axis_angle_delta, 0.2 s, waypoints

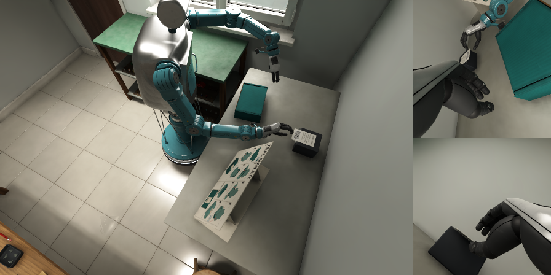R 681 -309 867, 90 -3 -44, 44 -2 90, 26, tips 15 26 124, 21 67 126, 4 67 125. L 631 41 920, 25 0 -97, -13 99 -3, 16, tips 15 -31 125, 21 -63 126, 4 -63 125. Base. Camera 346 -908 1805, -9 51 -86, 100 8 -6

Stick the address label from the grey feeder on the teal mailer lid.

right position: 2.6 -0.2 -0.8; gripper: 2.6; thumb: 0.0 0.0 0.0; index: 0.0 0.0 0.0; middle: 0.0 0.0 0.0
left position: 0.0 0.0 0.0; gripper: 1.7; thumb: 0.0 0.1 0.0; index: 0.0 0.0 0.0; middle: -0.1 0.0 0.0
base: 0.0 0.0 0.0
